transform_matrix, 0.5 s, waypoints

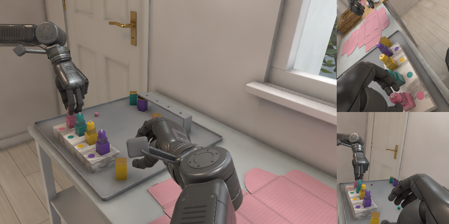R 430 -184 159, -9 71 -70, 66 57 50, 36, tips 15 21 124, 21 72 125, 4 72 125, -12 73 122, -28 75 109. L 457 195 96, 0 1 -100, -4 100 1, 21, tips 15 -29 124, 24 -65 125, 6 -65 125, -10 -43 56, -22 -41 51. Base. Camera 149 -551 472, 62 65 -44, 74 -68 5
right matrix: -0.749 0.657 -0.085 0.430 0.417 0.568 0.710 -0.184 0.514 0.496 -0.700 0.159; gripper: 0.036; thumb: 0.015 0.021 0.124; index: 0.021 0.072 0.125; middle: 0.004 0.072 0.125; ring: -0.012 0.073 0.122; little: -0.028 0.075 0.109
left matrix: -0.999 -0.043 -0.003 0.457 -0.043 0.999 0.011 0.195 0.003 0.011 -1.000 0.096; gripper: 0.021; thumb: 0.015 -0.029 0.124; index: 0.024 -0.065 0.125; middle: 0.006 -0.065 0.125; ring: -0.010 -0.043 0.056; little: -0.022 -0.041 0.051
base: 0.000 0.000 0.000

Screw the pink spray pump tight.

right matrix: -0.749 0.657 -0.085 0.431 0.417 0.568 0.710 -0.184 0.515 0.496 -0.699 0.159; gripper: 0.037; thumb: 0.015 0.021 0.125; index: 0.021 0.072 0.126; little: -0.027 0.075 0.109
left matrix: -0.572 -0.820 -0.006 0.457 -0.820 0.572 0.005 0.195 -0.001 0.008 -1.000 0.096; gripper: 0.024; thumb: 0.015 -0.027 0.124; index: 0.024 -0.066 0.125; middle: 0.006 -0.067 0.126; ring: -0.010 -0.041 0.062; little: -0.022 -0.040 0.057
